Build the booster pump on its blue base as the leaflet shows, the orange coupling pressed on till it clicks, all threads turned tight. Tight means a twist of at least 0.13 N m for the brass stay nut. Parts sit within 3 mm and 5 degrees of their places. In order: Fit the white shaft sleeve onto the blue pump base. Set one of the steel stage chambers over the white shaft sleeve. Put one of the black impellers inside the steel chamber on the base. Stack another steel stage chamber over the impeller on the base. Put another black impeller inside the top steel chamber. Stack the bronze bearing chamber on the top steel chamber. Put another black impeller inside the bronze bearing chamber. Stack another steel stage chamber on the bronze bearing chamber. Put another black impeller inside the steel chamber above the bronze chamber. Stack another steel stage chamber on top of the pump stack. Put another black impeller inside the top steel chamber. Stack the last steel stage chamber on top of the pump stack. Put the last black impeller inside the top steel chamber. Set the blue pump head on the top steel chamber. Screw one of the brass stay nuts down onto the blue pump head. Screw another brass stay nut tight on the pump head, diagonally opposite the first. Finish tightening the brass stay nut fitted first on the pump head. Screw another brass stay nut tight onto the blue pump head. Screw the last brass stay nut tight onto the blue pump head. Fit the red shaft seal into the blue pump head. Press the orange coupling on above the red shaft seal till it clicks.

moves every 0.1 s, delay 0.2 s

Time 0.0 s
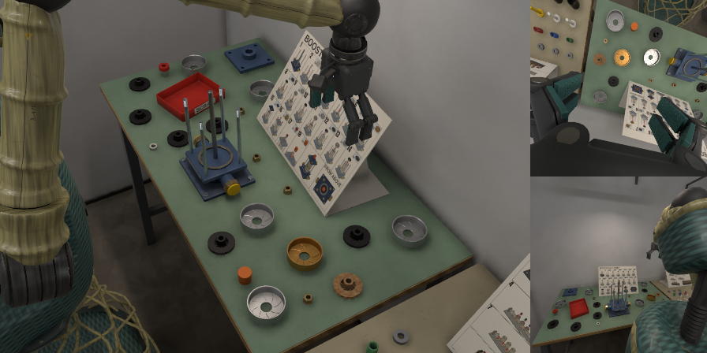C545 R534677461501600500452501588112e415600454

hold
R500498500
R500495500e500495500
R499490500e500489500
R499484500e500483500
R499480500e500480500
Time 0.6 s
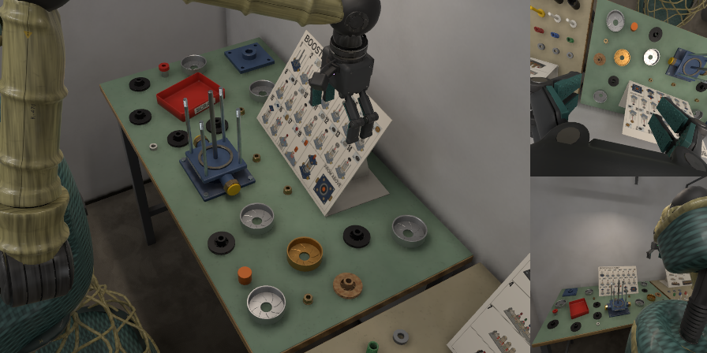C545 R534674461501600500452501588112e415598454

R500476500e500478499
R500473500e500478499
R500474500e500478499
R500477500e500479500
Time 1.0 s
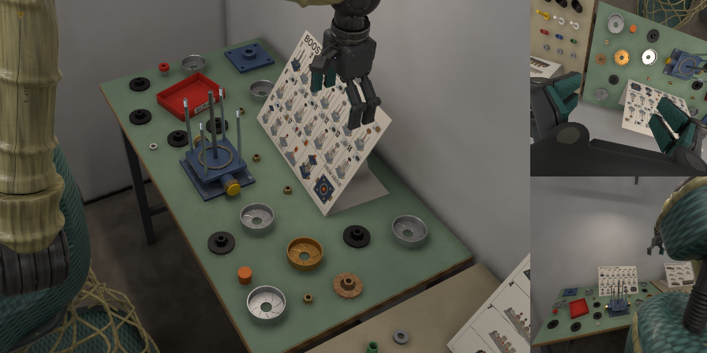C545 R534664461501600500452501588112e415589454

R500479500e500479500
R500481500e500479500
R500480501e500479500
R499478501e500479500
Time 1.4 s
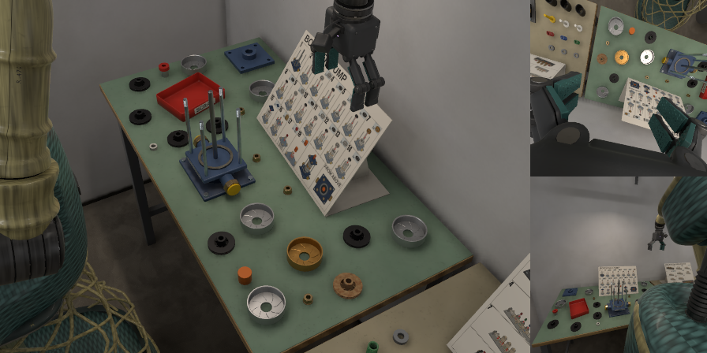C545 R534655461501600500452501588112e415580454

R499479500e500479500
R500479500e500479500
R500479500e500479500
R500480500e500479500
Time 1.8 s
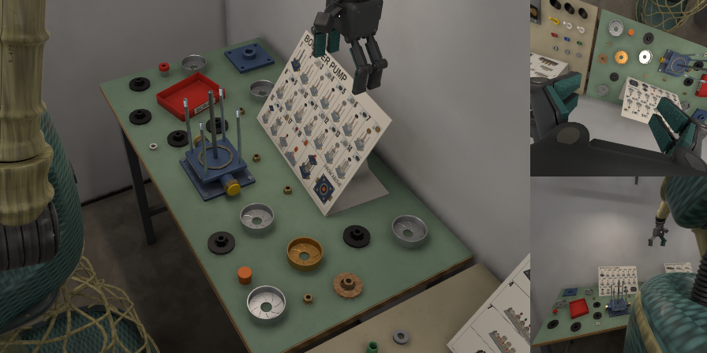C545 R534644461501600500452501588112e415571454

R500480500e500479501
R500478500e500479500
R499479500e500479500
R499479500e500479500
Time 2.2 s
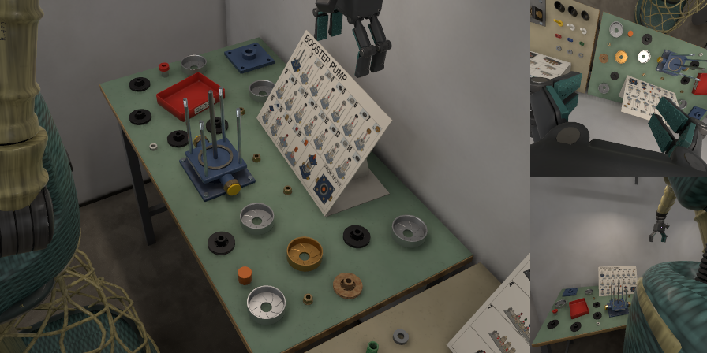C545 R534637461501600500452501588112e415562454

R500479500e500479500
R500478501e500479500
R500480501e500479500
R500483500e500479501
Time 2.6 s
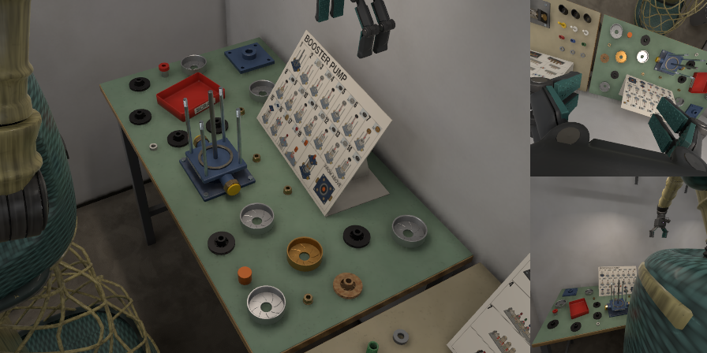C545 R534626461501600500452501588112e415553454

R499487500e501482501
R499492500e500489501
hold
hold
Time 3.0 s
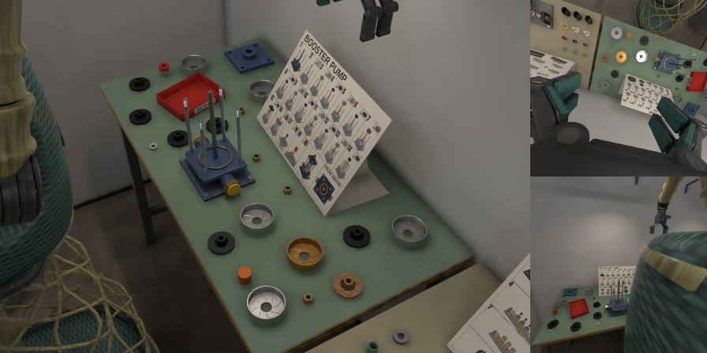C545 R534622461501600500452501588112e415545454

hold
R500499500e501497491
Re503493481
Re504492475
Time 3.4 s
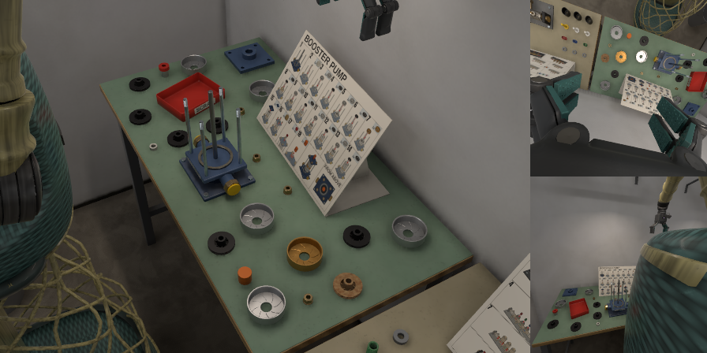C545 R534622461501600500452501588112e416545453

Re503493478
hold
hold
hold
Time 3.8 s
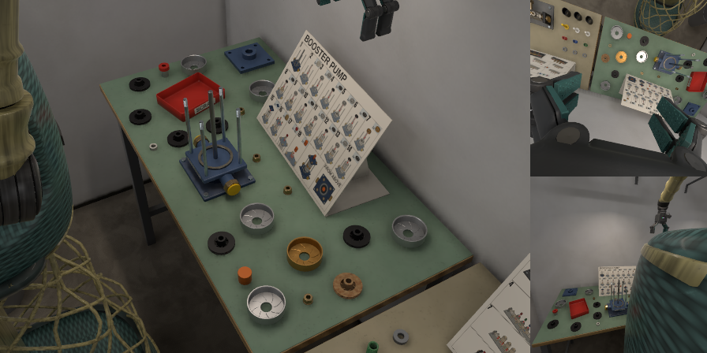C545 R534622461501600500452501588112e417542445

hold
hold
hold
B498500505
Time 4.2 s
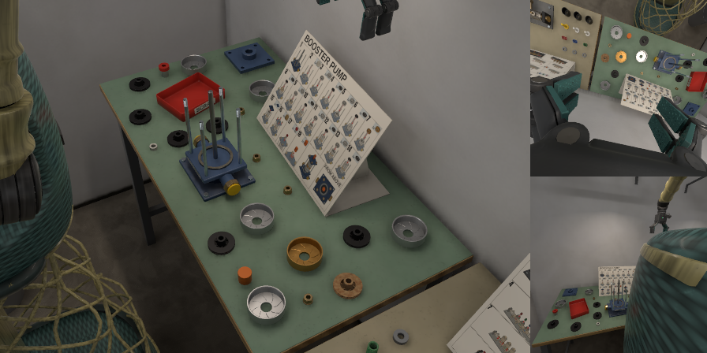C545 R534622461501600500452501588112e417542445

B492500516
B485500531
R497498501 B478499544
R497498502 B472499556
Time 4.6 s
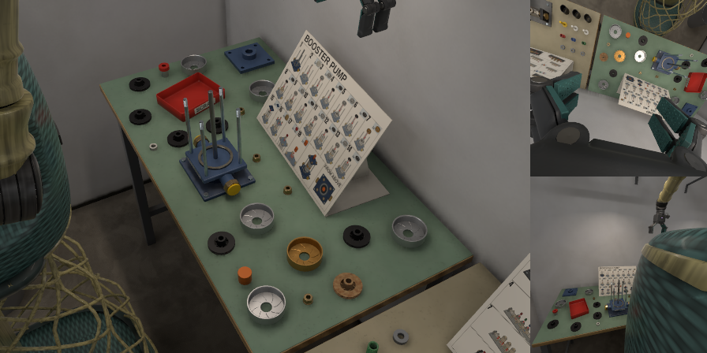C545 R531622468500600500448500585112e414542446

R498499503 B468498565
B465498571
B463497573
B463497573
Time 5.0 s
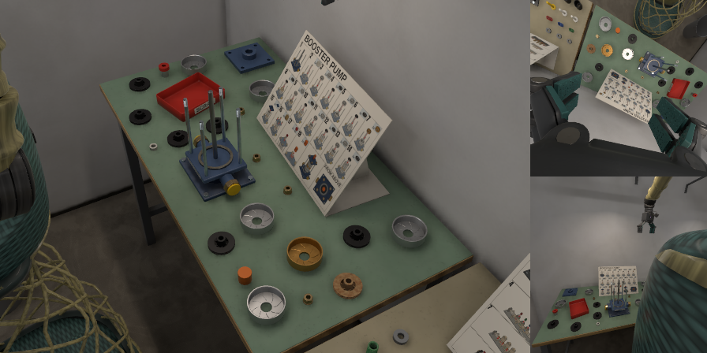C545 R513622495501600500433501574112e402543451

B465498568
B469498560
B473498553
R501501500 B479499541
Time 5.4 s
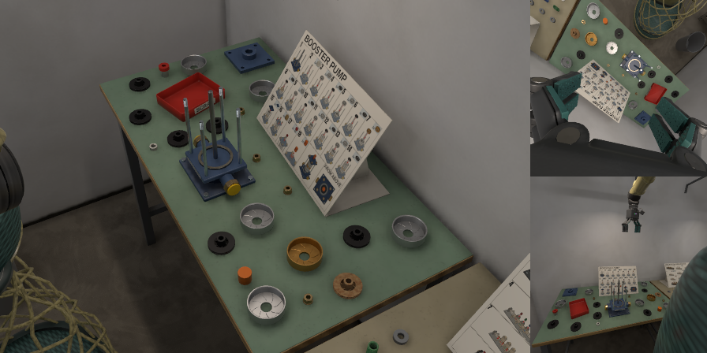C545 R484622520501600500418501557112e388543453

B486499526
R502500499 B493500513
R503500499
hold
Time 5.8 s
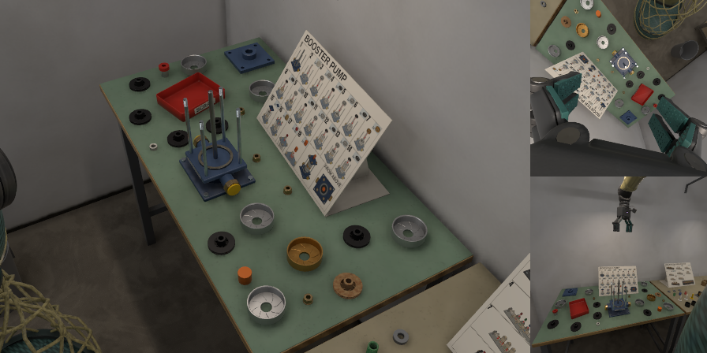C545 R475622526501600500414501551112e382543453

R500500500
hold
hold
hold
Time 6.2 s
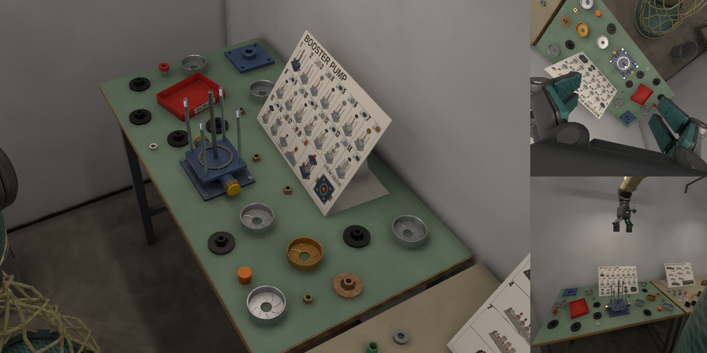C545 R475622526501600500414501551112e382542453

hold
Re503499497
Re510496489
Re517494481
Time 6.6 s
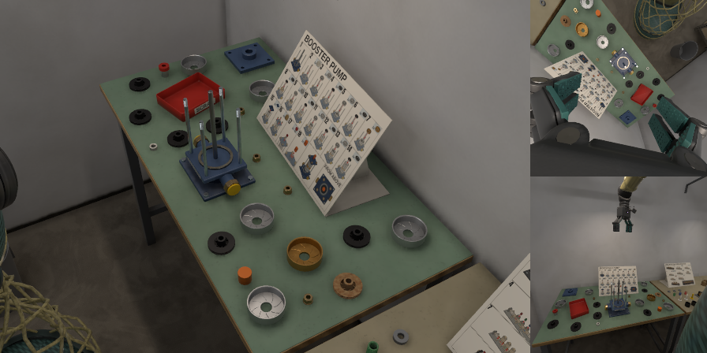C545 R475622526501600500414501551112e382542452

Re520494478
Re521495479
Re516497484
hold
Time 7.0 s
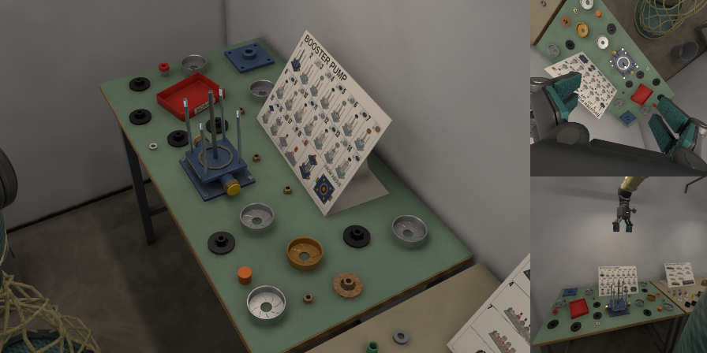C545 R475622526501600500414501551112e390540444

hold
hold
R493516503497502502460
R487535507494504504460
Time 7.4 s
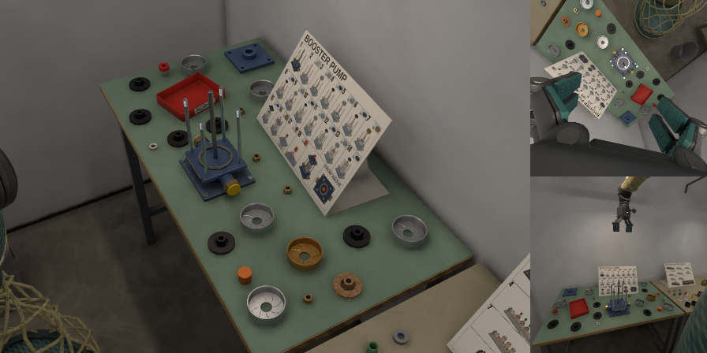C545 R475622526501600500414501551112e392540442

R482551513491505506460
R479558515490506507460
R477561513489507507465
R476561512490507507500
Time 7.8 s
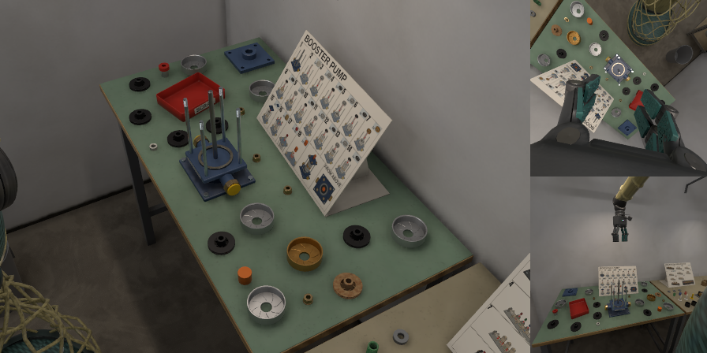C545 R468641530492599489418500557055e394544455

R476561513490507508500e511523544
R477562514490507509500e514526545
R478562514490507509500
R478562513491507509500
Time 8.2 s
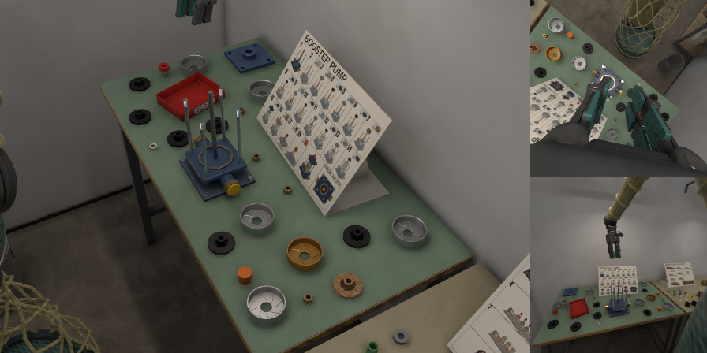C545 R458668536479595475425501566036e399554474

R478561512492507509500
R478561512492507509500
R479561513492507509500e523541539
R479562513492507510500e523545538
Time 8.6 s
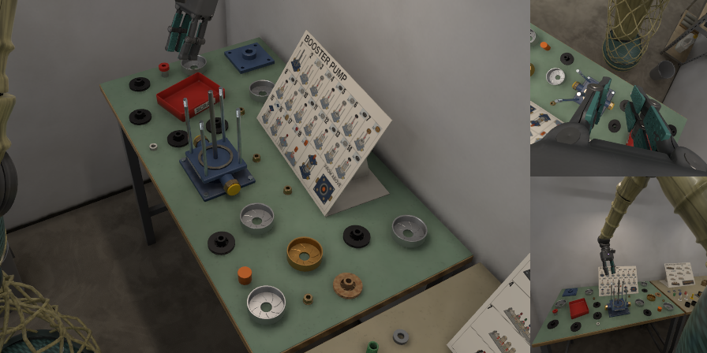C545 R448698542462585465433500574036e408569491

R479562513492507510500
R479562512492508510500
R479561512493508510500
R480560512494507510500e525555527
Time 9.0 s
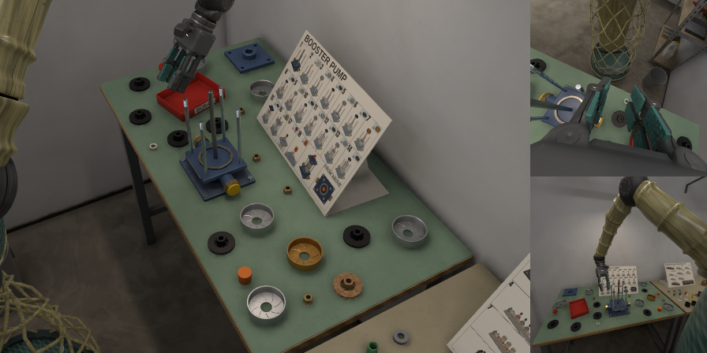C545 R440722547448575460440501580036e419590507

R481556512495506509500e522554523
R483550511495506509500e520551518
R486541508496505507500
R489533506497504506500
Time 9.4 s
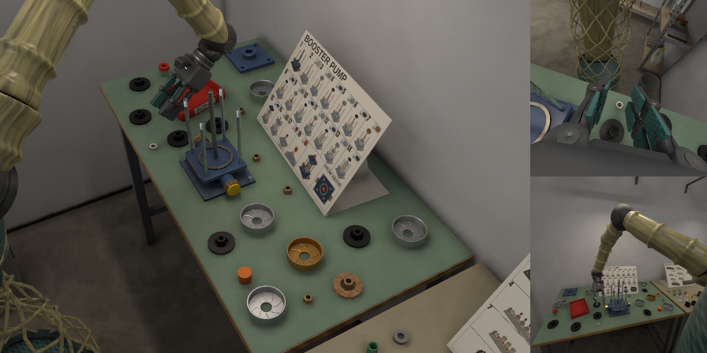C545 R431746552434562458447501585036e429613517

R492523505498503504500
R495516504499503503500
R497508502
hold
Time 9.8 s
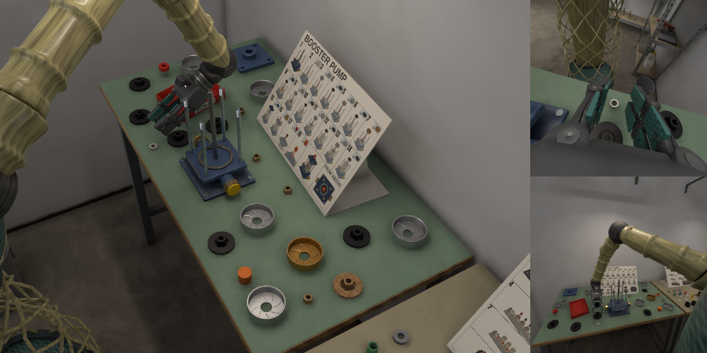C545 R428757555428556459451501587036e433626521

hold
hold
hold
hold
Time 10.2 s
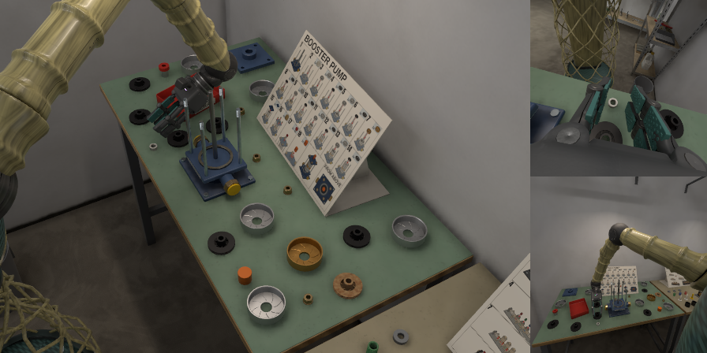C545 R427758555427556460452500588036e434626521

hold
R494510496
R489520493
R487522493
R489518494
